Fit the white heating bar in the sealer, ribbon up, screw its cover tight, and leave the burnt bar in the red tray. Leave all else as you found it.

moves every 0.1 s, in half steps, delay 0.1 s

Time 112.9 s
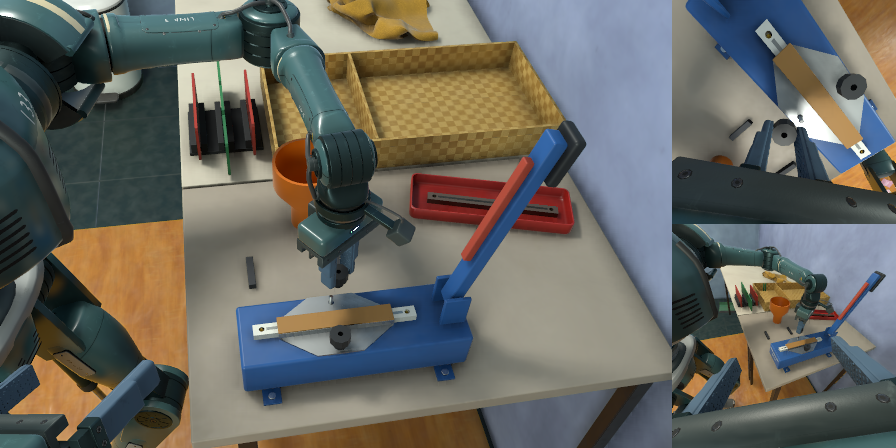C548 R456623320532538587591462483110e399665258 L507688394501600500433501426027e482636465

L494496488
hold
hold
hold
hold
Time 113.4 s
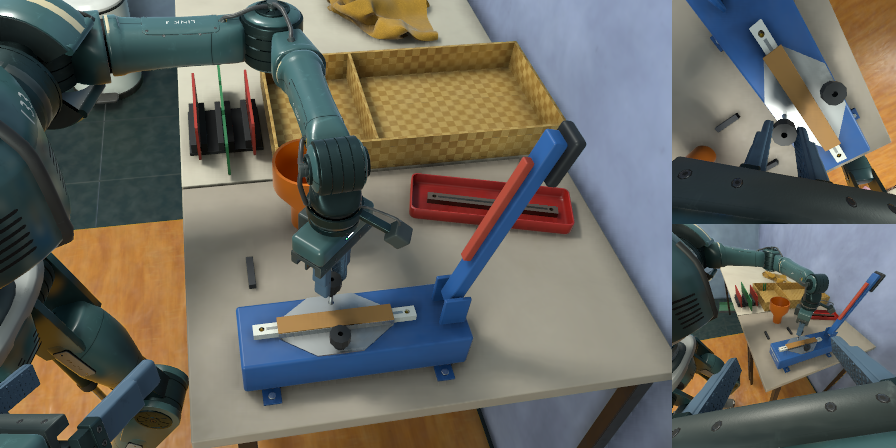C548 R456623320532538587591462483110e399665258 L506687391501600500440501420027e482635462

L500502500
L500508498
L500512498498500500500
L500512498
L500510500
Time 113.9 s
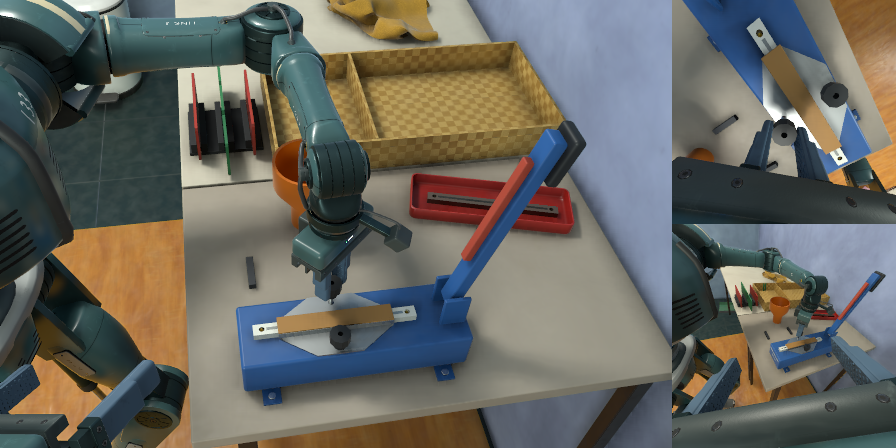C548 R456623320532538587591462483110e399665258 L506688390501600500440500420027e482636462

L500510500
L502510500
L502512500
L500512500
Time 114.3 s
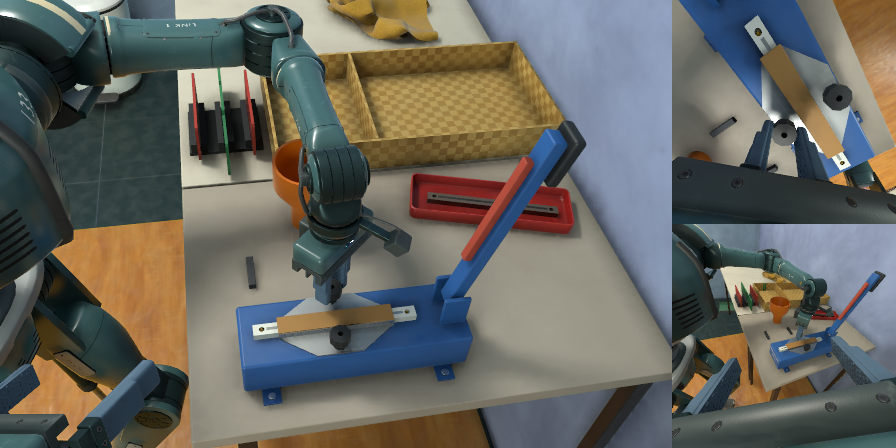C548 R456623320532538587591462483110e399665258 L506691390501600499440500420027e482637462

L500510500
L500506500
L500504500
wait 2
L500504500500544500500
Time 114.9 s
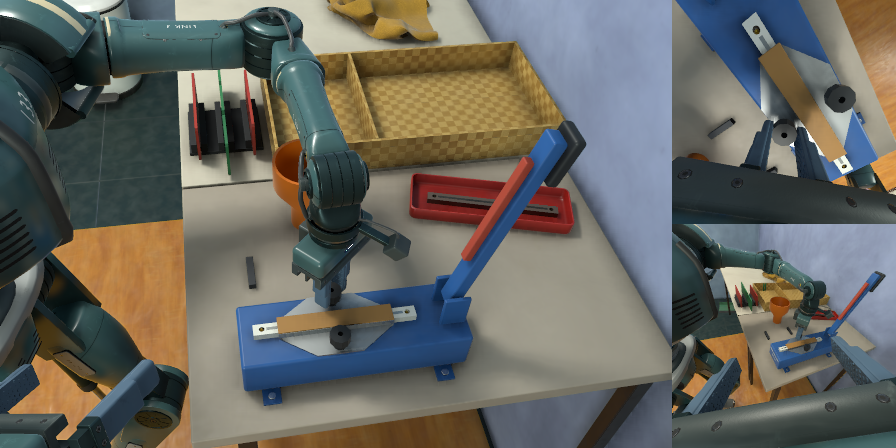C548 R455623320532538587591462483110e399665258 L506692390501600500440500420027e482638462

L500504500500588500500
L500504500500604500500
L500504500500606500500
L500504500500606500500
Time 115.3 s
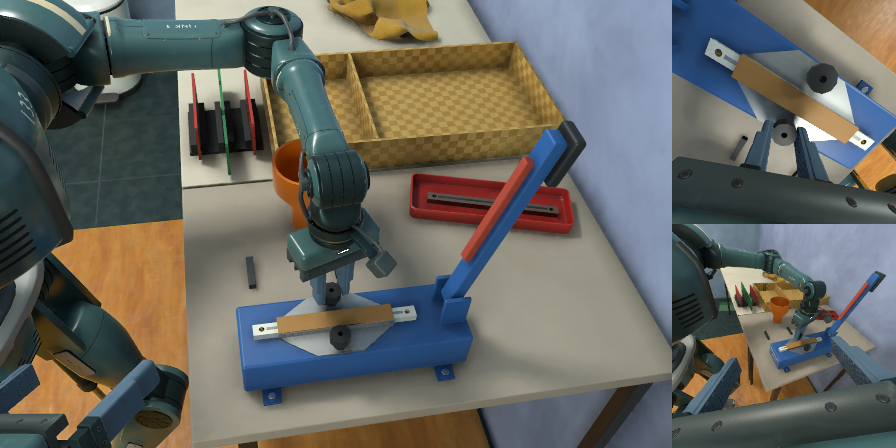C548 R455623320532538587591462483110e399665258 L506692390501600500408500461027e482638462

L500504498500606500500
L500504498500606500500
L498504498500608500500
L498504500500608500500
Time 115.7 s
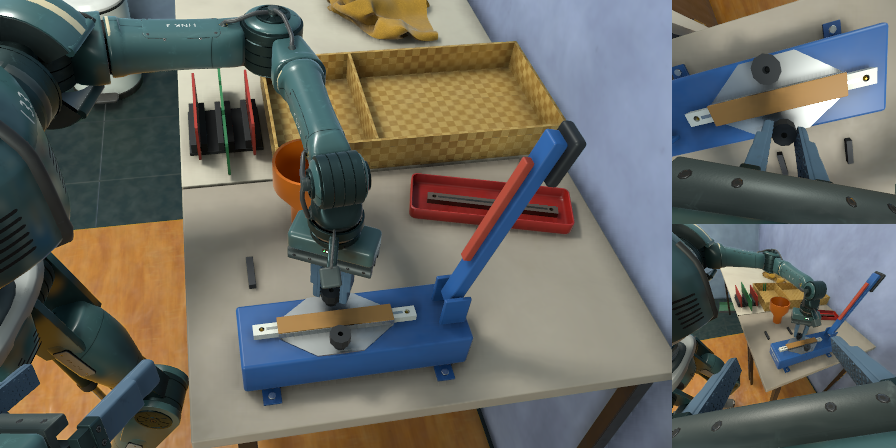C548 R455623320532538587591462483110e399665258 L506692390500600500408500538027e482637462

L498504500500606500500
L498504500500606500500
L498504500500608500500
L498504500500608498500
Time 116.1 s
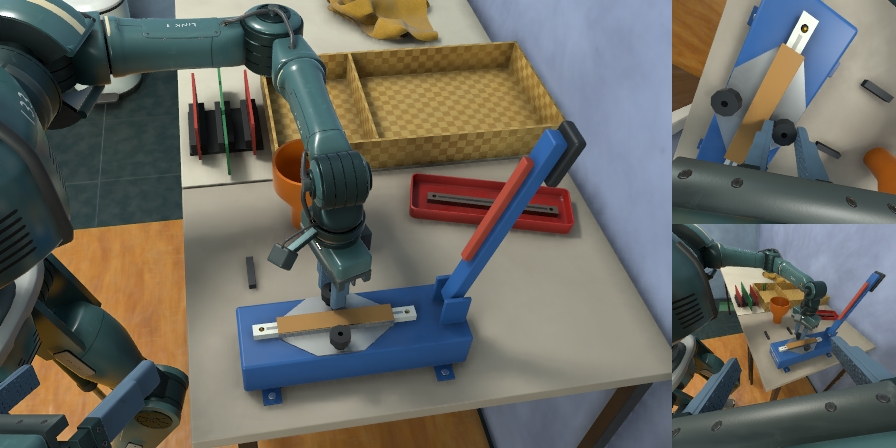C548 R456623320532538587591462483110e399665258 L506692390500600500463500593027e482637462

L498504500500606498500
L498504500500606500500
L498504500498606500500e500492502
L498504502498606498500
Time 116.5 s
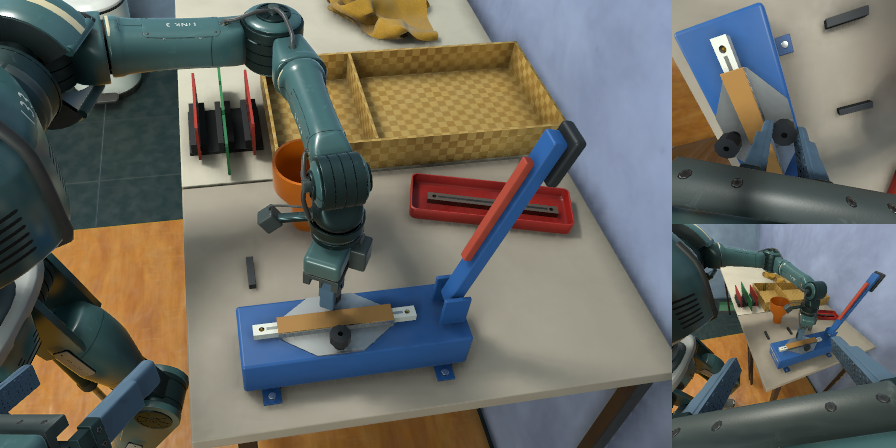C548 R456623320532538587591462483110e399665258 L506692390500600500542500591027e482636461

L498504502498592498512
L498504502498516500500
L498504502498436500500
L500500500500400500500
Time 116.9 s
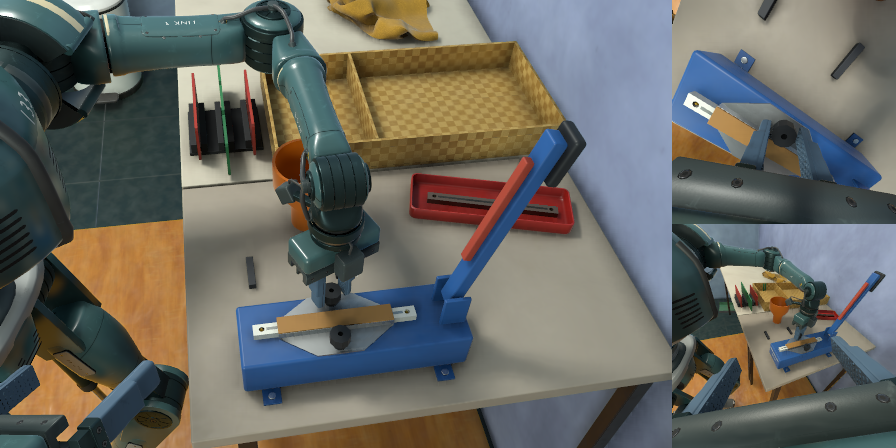C548 R456623320532538587591462483110e399665258 L506693390500600500581500559036e482635462

L500500498500392500500
L500500498500392500500
L500500500500392500500
L500500500500390500500
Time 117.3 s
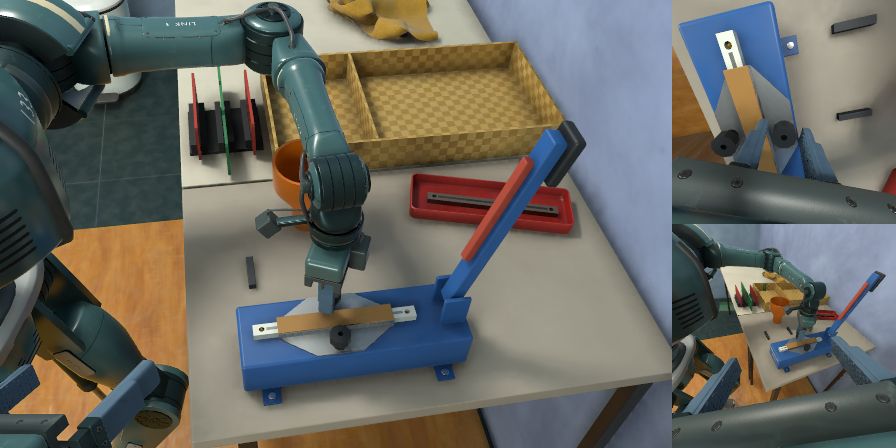C548 R456623320532538587591462483110e399665258 L506693390500600500515500599039e482636462

L500500500500390500500
L500498500500392500500
L500500500500392500500
L500500500500392500500
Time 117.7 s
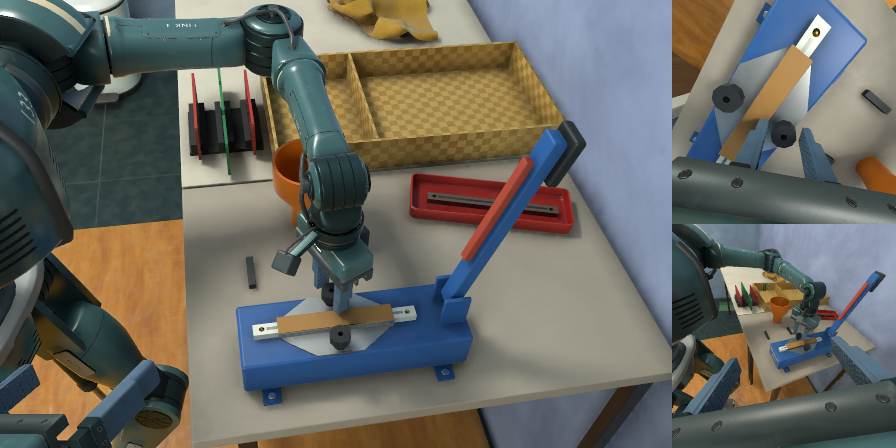C548 R456623320532538587591462483110e399665258 L506693390500600500437500577039e482637462

L500500500500392500500
L500500500500392500500
L500500500500390500500e500496502
L500500500500390500500
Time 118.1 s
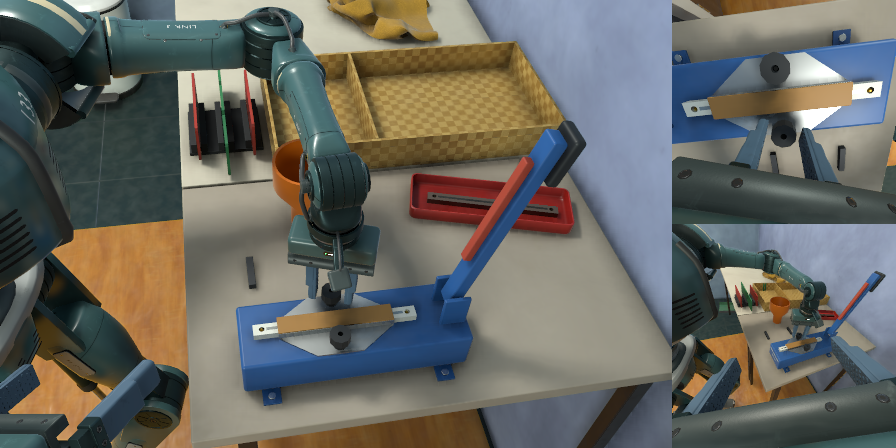C548 R456623320532538587591462483110e399665258 L506693390500600500400500506039e482638462

L500500500500392500500
L500500500500392500500
L500500500500392500500
L500500500500392500500
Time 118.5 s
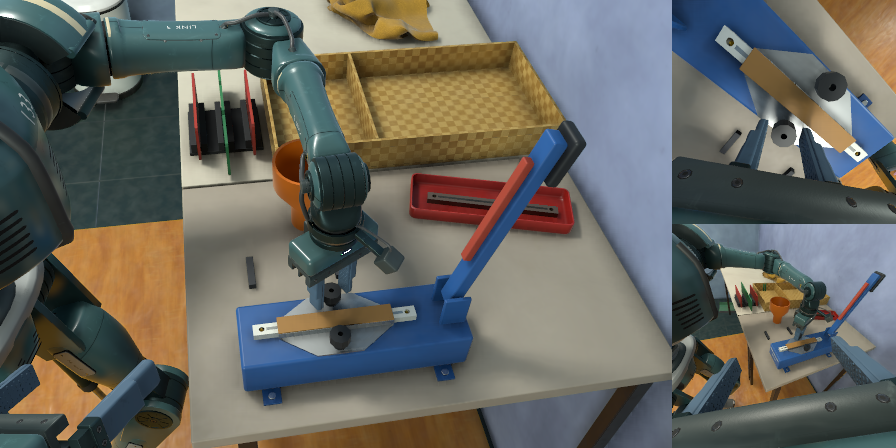C548 R456623320532538587591462483110e399665258 L506693390500600500429500430039e482638462

L500500500500390500500
L500500500500390500500
L500500500500392500500
L500500500500392500500
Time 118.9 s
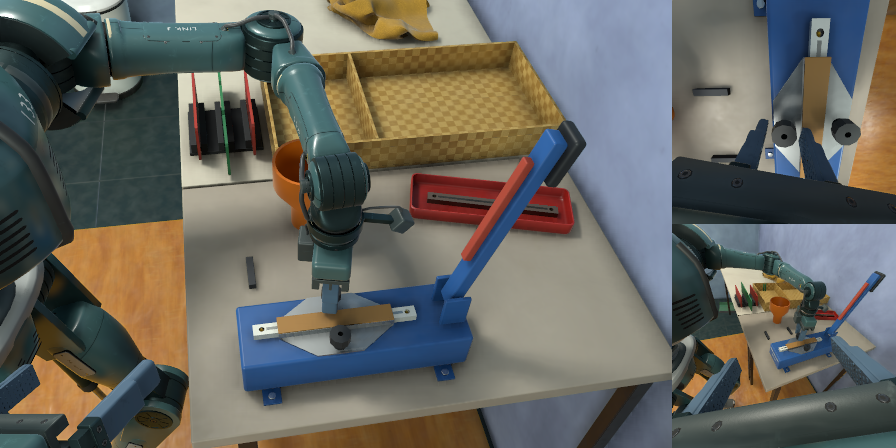C548 R456623320532538587591462483110e399665258 L506693390500600500504500400039e482639462

L500500500500392500500
L500500500500392500500
L500500500500392500500
L500500500500390502500
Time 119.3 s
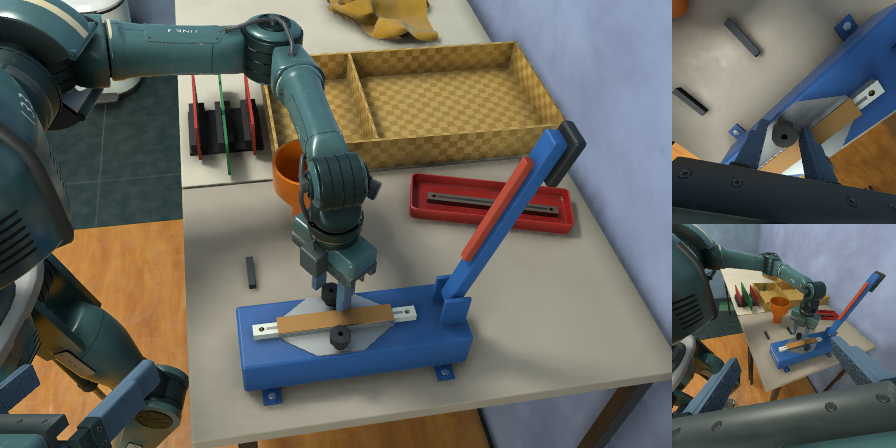C548 R456623320532538587591462483110e399665258 L506693390501600500576499435039e482641462

L500500500500398502478
L500500500500438500500
hold
hold
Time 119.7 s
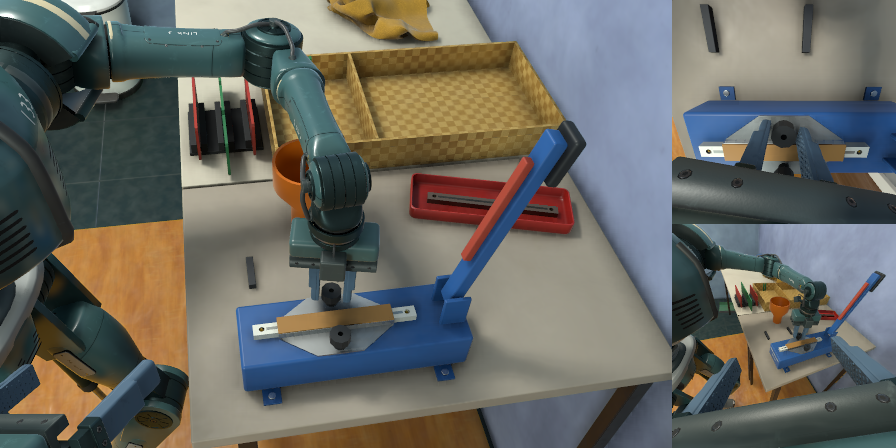C548 R456623320532538587591462483110e399665258 L506693390500600500600500498028e482642461

L500500500500500500500
hold
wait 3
L500500500500546500500
L500500500500592500500
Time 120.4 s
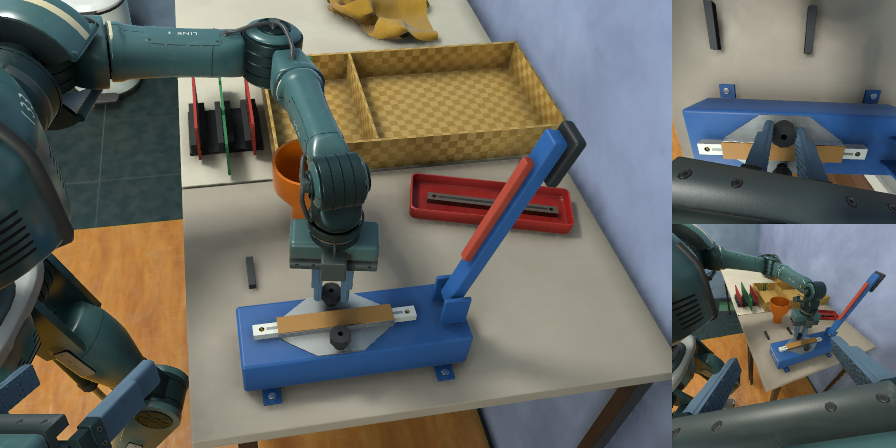C548 R456623320532538587591462483110e399665258 L506693390500600500600500499025e482642462

L500500500500606500500
L498500500500608500500
L498500500500610500500
L498500500500610500500e500488504
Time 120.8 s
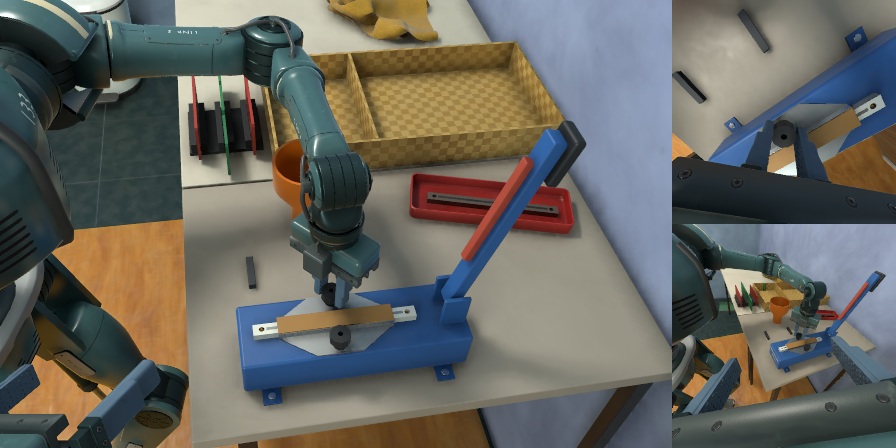C548 R456623320532538587591462483110e399665258 L506693390500600500572500431025e482641462

L498500500500608500500
L498500500500608500500
L498500500500608500500
L498500500500610500500
